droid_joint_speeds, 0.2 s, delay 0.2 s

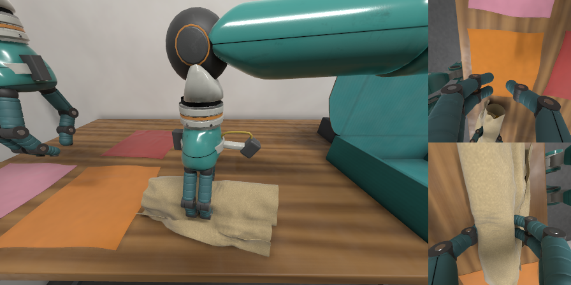R joints 80 27 -75 96 76 -87 -85, 391 17 849, -1 0 -100, -98 18 1, 43, tips 0 -33 146, 12 26 147, -12 28 147. L joints 94 78 -90 112 -82 75 52, 420 280 949, -1 1 -100, 100 0 -1, 19, tips 0 18 145, 12 -17 147, -12 -17 146. Torso joints 483. Base. Head 0 28. Camera 199 0 1067, 88 0 -47, 0 -100 0

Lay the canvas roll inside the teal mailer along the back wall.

[0.09, 0.02, 0.07, -0.02, 0.07, -0.07, -0.06, 0.77, 0.000, 0.000, 0.000, 0.000, 0.000, 0.000, 0.000, 0.000, 0.000, 0.00, 0.00, 0.00, 0.00, 0.00, 0.00, 0.00, 0.85, 0.000, 0.000, 0.000, 0.000, 0.000, 0.000, 0.000, 0.000, 0.000, 0.000, 0.000, 0.000, 0.00, 0.00, 0.00]
